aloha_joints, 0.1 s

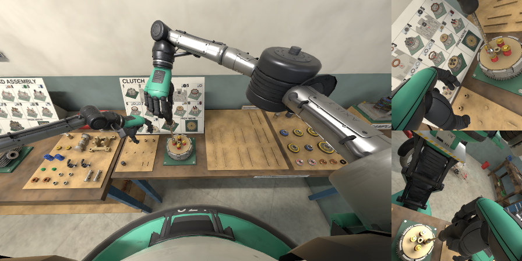R joints 89 -4 -85 46 121 -105 -107, 429 77 276, -1 0 -100, -96 29 1, 28, tips 15 24 125, 21 67 126, 4 67 126, -13 67 122, -28 69 109. L joints 63 70 -86 111 68 -37 10, 446 215 114, -2 0 -100, -80 60 1, 60, tips 15 -9 124, 23 -84 126, 6 -84 125, -10 -41 66, -21 -39 59. Torso joints 411. Base. Head -3 51. Camera 80 -5 595, 62 -3 -78, -5 -100 0
[1.107, 1.218, -1.502, 1.937, 1.183, -0.651, 0.174, 0.63, 0.015, -0.009, 0.124, 0.023, -0.084, 0.126, 0.006, -0.084, 0.125, -0.010, -0.041, 0.066, -0.021, -0.039, 0.059, 1.548, -0.069, -1.492, 0.811, 2.110, -1.840, -1.869, 0.29, 0.015, 0.024, 0.125, 0.021, 0.067, 0.126, 0.004, 0.067, 0.126, -0.013, 0.067, 0.122, -0.028, 0.069, 0.109, 0.411, 0.000, 0.000, 0.000, -0.051, 0.888]

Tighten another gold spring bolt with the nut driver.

[1.107, 1.218, -1.502, 1.938, 1.182, -0.652, 0.175, 0.63, 0.015, -0.009, 0.124, 0.023, -0.084, 0.126, 0.006, -0.084, 0.125, -0.010, -0.040, 0.066, -0.021, -0.039, 0.059, 1.548, -0.067, -1.492, 0.814, 2.109, -1.839, -1.866, 0.11, 0.018, 0.054, 0.114, 0.020, 0.052, 0.120, 0.004, 0.061, 0.122, -0.013, 0.063, 0.122, -0.028, 0.064, 0.109, 0.411, 0.000, 0.000, 0.000, -0.053, 0.886]
